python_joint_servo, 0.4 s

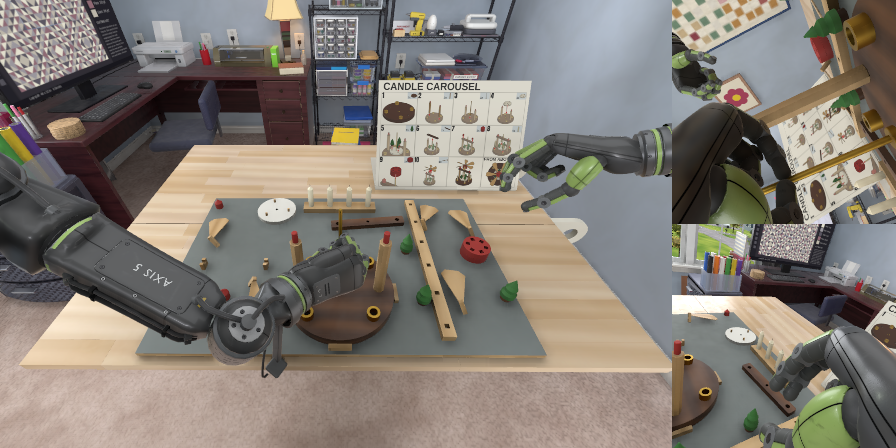R joints 68 74 -48 93 -50 65 159, 471 -285 239, -3 55 -84, 72 59 37, 27, tips 15 26 124, 24 68 125, 7 68 126, -10 40 66, -22 39 59. L joints 103 29 -126 135 -19 -64 39, 450 -11 141, 97 -7 -22, 5 100 -7, 0, tips 18 -37 106, 20 -52 108, 6 -45 63, -10 -43 56, -22 -42 51. Torso joints 427. Base. Head 0 42. Camera 106 -2 503, 74 0 -67, 0 -100 0
right.servo_j([1.179, 1.288, -0.839, 1.631, -0.871, 1.135, 2.770])
right.gripper.move(0.027)
right.move_thumb(0.015, 0.026, 0.124)
right.move_index(0.024, 0.068, 0.125)
right.move_middle(0.007, 0.068, 0.126)
right.move_ring(-0.010, 0.040, 0.066)
right.move_little(-0.022, 0.039, 0.059)
left.servo_j([1.803, 0.503, -2.205, 2.364, -0.330, -1.125, 0.689])
left.gripper.move(0.000)
left.move_thumb(0.018, -0.037, 0.106)
left.move_index(0.020, -0.052, 0.108)
left.move_middle(0.006, -0.045, 0.063)
left.move_ring(-0.010, -0.043, 0.056)
left.move_little(-0.022, -0.042, 0.051)
torso.move(0.427)
base.move(0.000, 0.000, 0.000)
head.move(0.002, 0.730)

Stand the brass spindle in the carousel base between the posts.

right.gripper.move(0.026)
right.move_index(0.024, 0.067, 0.125)
right.move_ring(-0.010, 0.040, 0.065)
right.move_little(-0.021, 0.039, 0.059)
left.servo_j([1.793, 0.498, -2.210, 2.356, -0.332, -1.123, 0.684])
left.move_thumb(0.020, -0.043, 0.103)
left.move_index(0.020, -0.047, 0.105)
left.move_ring(-0.011, -0.043, 0.056)
left.move_little(-0.021, -0.041, 0.051)
